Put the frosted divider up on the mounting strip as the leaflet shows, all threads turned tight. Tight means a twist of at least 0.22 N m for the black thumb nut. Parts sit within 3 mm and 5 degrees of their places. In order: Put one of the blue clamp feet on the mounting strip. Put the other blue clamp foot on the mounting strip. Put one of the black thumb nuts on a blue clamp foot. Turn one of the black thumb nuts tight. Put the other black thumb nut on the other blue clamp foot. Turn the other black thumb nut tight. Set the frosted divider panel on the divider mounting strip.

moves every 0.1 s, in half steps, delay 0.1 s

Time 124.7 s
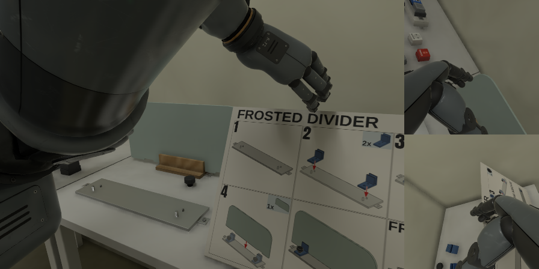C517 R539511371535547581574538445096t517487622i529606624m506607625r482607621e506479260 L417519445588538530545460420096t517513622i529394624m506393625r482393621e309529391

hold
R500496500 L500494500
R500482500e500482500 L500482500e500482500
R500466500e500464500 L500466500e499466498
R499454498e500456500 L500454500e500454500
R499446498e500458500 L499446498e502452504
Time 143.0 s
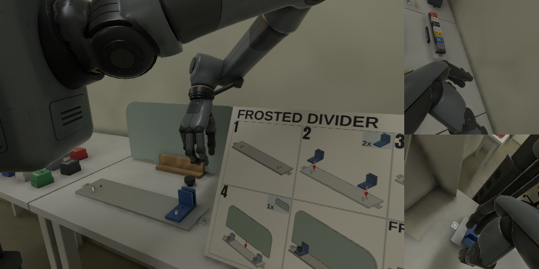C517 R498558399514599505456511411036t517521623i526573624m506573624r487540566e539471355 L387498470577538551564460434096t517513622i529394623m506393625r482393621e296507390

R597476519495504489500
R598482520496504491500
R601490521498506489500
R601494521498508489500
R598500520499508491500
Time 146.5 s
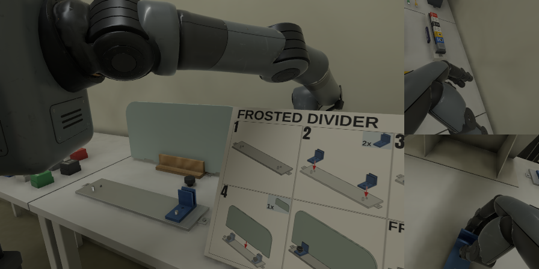C517 R578582424536593494436520426021t517525624i525561625m506565625r487540566e536501380 L387498470577538551564460434096t517513622i529394623m506393625r482393621e296508391

R500462500t504537484i499484493m500482492r500500497
R500454500t505537483i498481492m500482492
R498458501t505535484r500500497
R500474500i498480492m500481491r500500497
hold
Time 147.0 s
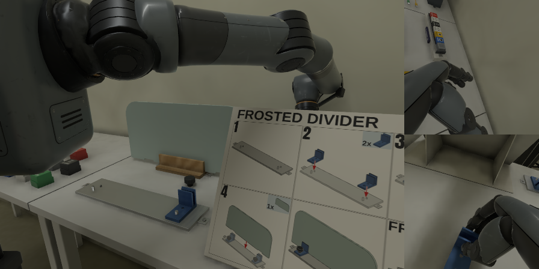C517 R578574424536593494436520426015t517531623i525562624m506563624r487540563e537496378 L387498470577538551564460434096t517513622i529394623m506393625r482393621e296508391

Rr500500497
hold
R498496501500498500500
R499476506502490499500r500501498
R501456512503480501500
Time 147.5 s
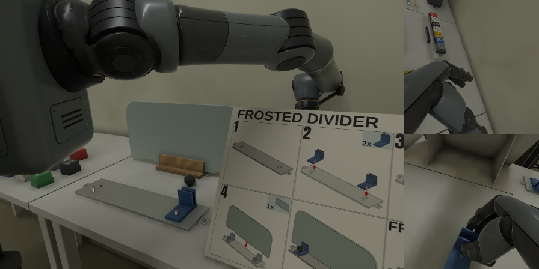C517 R578572425536593494437520425015t517531623i525562624m506563624r487540559e537495377 L387498470577538551564460434096t517513622i529394623m506393625r482393621e296508391

R500440517505470504500
R498434518505466504500r500501499
R493432519506464501500
R489434519506464501500
R485436517506464501500
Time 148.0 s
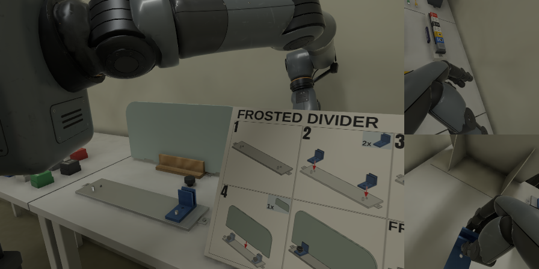C517 R577556430534594509461523411015t517531623i525562624m506563624r487542557e539486373 L387498470577538551564460434096t517513622i529394623m506393625r482393621e296508391

R481438518506464501500
R475442517506464501500
R472446516506464501500
R467448515504464499500
R463450513504464499500
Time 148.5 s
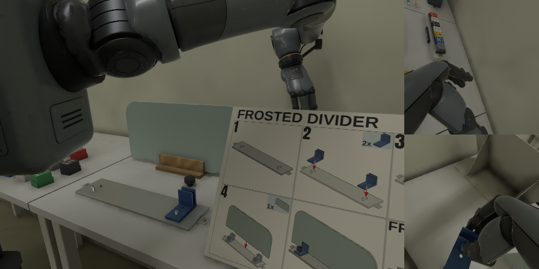C517 R571540435527593524493527404015t517531623i525562624m506563624r487542557e539478366 L387498470577538551564460434096t517513622i529394623m506393625r482393621e296508391

R457452512504464499500
R455456511504464499500
R452460511504464499500
R449462510505464497500
R445464511505464497500
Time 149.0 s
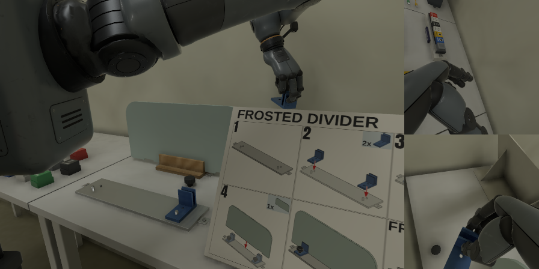C517 R559528438518592536526531408015t517531623i525562625m506563624r487542557e538471359 L387498470577538551564460434096t517513622i529394623m506393625r482393621e296508391

R441468509503464498500
R437472507503464498500
R434474506505464497500
R431478505505464497500
R428482505504464495500
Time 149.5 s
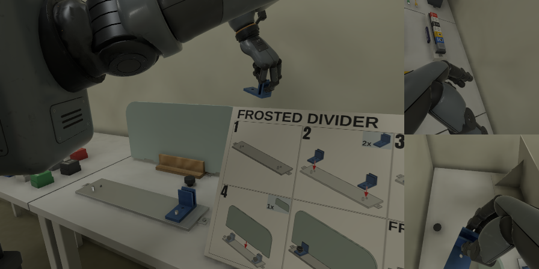C517 R541520441507590544557533424015t517531623i525562625m506563624r487542557e537467354 L387498470577538551564460434096t517513622i529394623m506393625r482393621e296508391

R426484504504464495500
R425488503504466495500
R422490502504466495500
R420494503502464496500
R417498503502464496500t506534485i498479491m500481490r500501499
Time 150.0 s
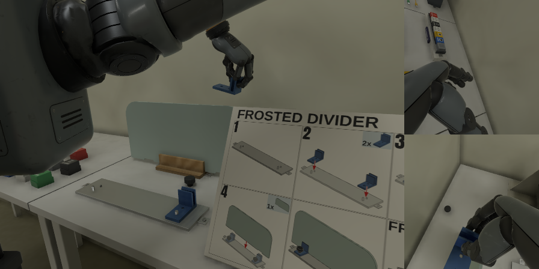C517 R520517442497588548580531448015t517531623i525562625m506563624r487542557e537466352 L387498470577538551564460434096t517513622i529394623m506393625r482393621e296508391

R417502498503464493500
R414506498503464493500
R414510498503464493500
R414514498501464494500
R414516498501464494500e498512547
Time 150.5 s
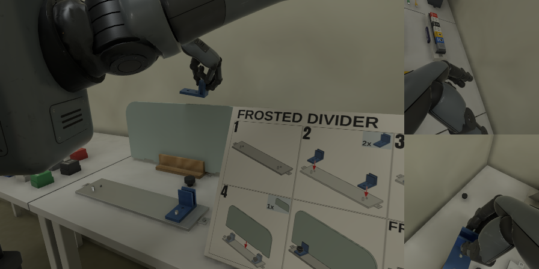C517 R497518442486587546594526479015t518531623i525562624m506562624r486543556e537468359 L387498470577538551564460434096t517513622i529394623m506393625r482393621e296508391

R413520496501464494500
R412524494502464492500
R412530494500464493500
R412534494500464493500
R415538492500464493500
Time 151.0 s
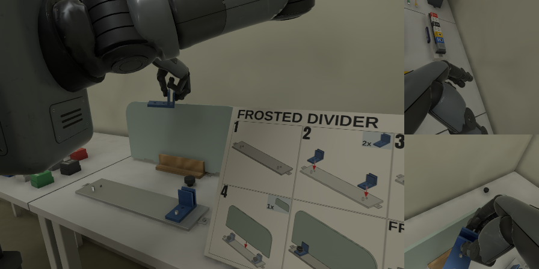C517 R473525441478589541597519513015t518531623i525562624m506562624r486543556e536474375 L387498470577538551564460434096t517513622i529394623m506393625r482393621e296508391

R417540491500466493500
R417544491498466494500
R417548491498464494500e459532571
R421552491498464494500e456530564
R424556488498464494500t504534485
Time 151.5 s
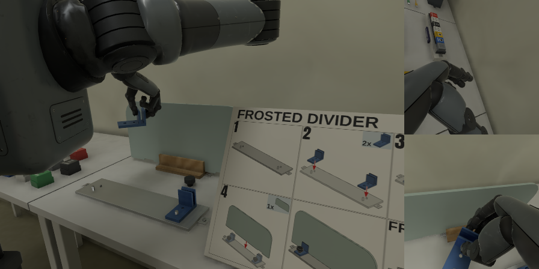C517 R452536438472591532590513541015t518531623i525562624m506562624r486543556e528483396 L387498470577538551564460434096t517513622i529394623m506393625r482393621e296508391

R429562488498464494500
R432566488498464494500
R435570486496464493500
R439574485496464493500
R445580486496466493500
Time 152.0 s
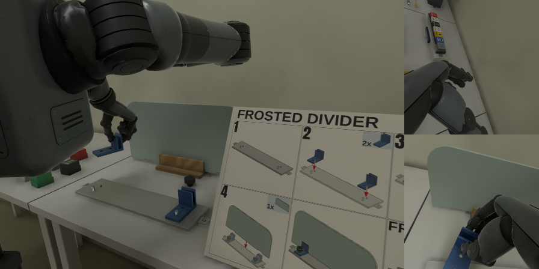C517 R430555434470594518570508571015t517531623i525562624m506562624r486543556e515494410 L387498470577538551564460434096t517513622i529394623m506393625r482393621e296508391

R451580485495466496500
R462570487495472496500
R474554491496478498500
R488530496
R498508497500496500500
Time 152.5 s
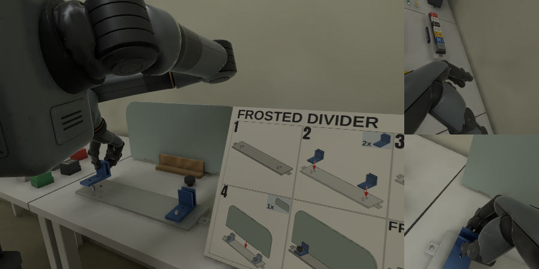C517 R420574431471595507549509587015t517531623i525562624m506562624r486543556e507503415 L387498470577538551564460434096t517513622i529394623m506393625r482393621e296508391

hold
hold
hold
hold
R502506499498498501500
R503514498498494501500
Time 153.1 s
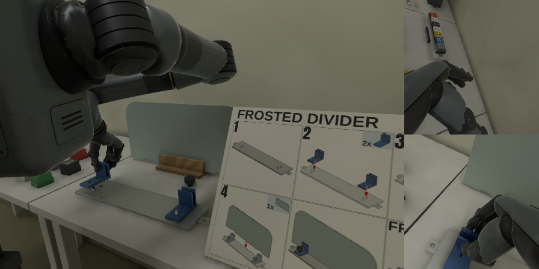C517 R419574431471595507548509587015t517531623i525562624m506562624r486543556e507504415 L387498470577538551564460434096t517513622i529394623m506393625r482393621e296508391

R503518498
R502520499
R499522498t503533486
R499522498
R499516496
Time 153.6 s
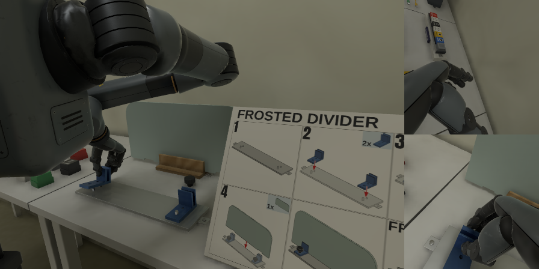C517 R420578431470595506546510588014t518531623i525562625m506562624r486543556e508505414 L387498470577538551564460434096t517513622i529394623m506393625r482393621e296508391

hold
Ri498477490
hold
hold
R498496494
R498484494
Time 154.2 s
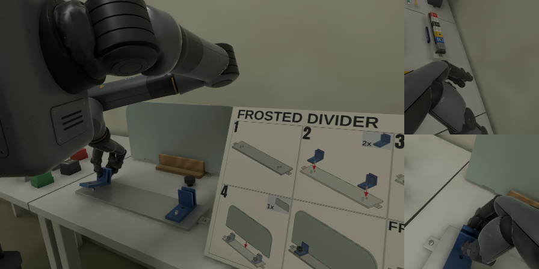C517 R420579431470595505546510588014t518532622i525563625m506562624r486543556e508506414 L387498470577538551564460434096t517513622i529394623m506393625r482393621e296508391

R498478497
R497474499
R500484500
R500494500
R500498500t505535485i498480492m500483492
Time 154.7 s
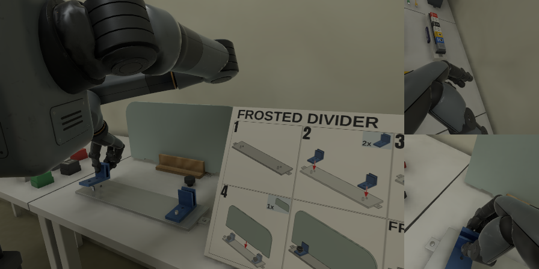C517 R420575430470595505546510588014t516530623i525560624m506561623r486543556e508503414 L387498470577538551564460434096t517513622i529394623m506393625r482393621e296508391

hold
hold
R500502500506502498500
R500506500511504498500
R499506498511506495500
R499506498511506495500
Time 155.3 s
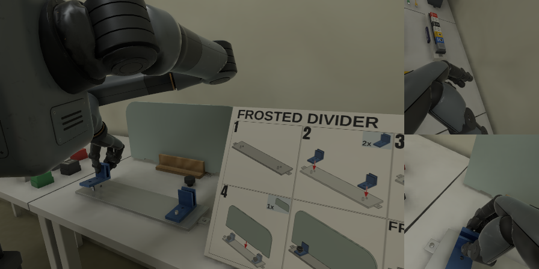C517 R420575431471595508547507588014t516530623i525560624m506561623r486543556e506504415 L387498470577538551564460434096t517513622i529394623m506393625r482393621e296508391

R499512498508504497500t506535484i498481491
R500520500
R500522500502500499500
R501526497
R501520497t505531487i498477490m500481490
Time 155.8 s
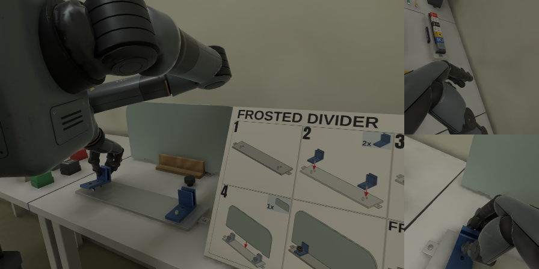C517 R420578431474595516550499586014t517532622i525563625m506562624r486543556e503507416 L387498470577538551564460434096t517513622i529394623m506393625r482393621e296508391

hold
Rt503527489i498473488m500478488
hold
R498506497
R498498497
R498486497
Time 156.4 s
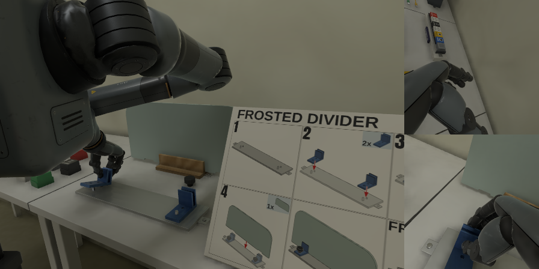C517 R420580431473595516550500586014t518533622i525565625m506564625r486543556e503508416 L387498470577538551564460434096t517513622i529394623m506393625r482393621e296508391

R496480498
R497478499t504531487i498477490m500481490
R500484500t505535485i498480491m500484492
hold
hold
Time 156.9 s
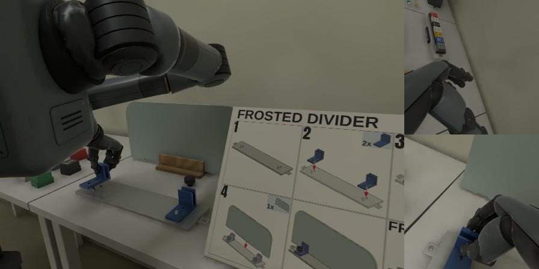C517 R420575431474595516550499586014t517529623i525559623m506559623r486543556e503505417 L386498470577538551564460434096t517513622i529394623m506393625r482393621e296508391

hold
R501504502499494503500
R501510502498490504500
R503516501498494504500
R503520501
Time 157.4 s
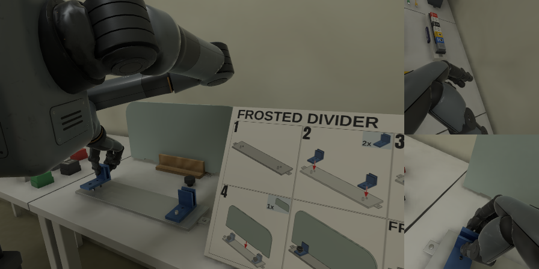C517 R420577431472595514546501589014t517529624i525559624m506559623r486543556e505505416 L387498470577538551564460434096t517513622i529394623m506393625r482393621e296508391

R502524499
R499526498
R498520497
Rt503531487i498475489m500482490
hold
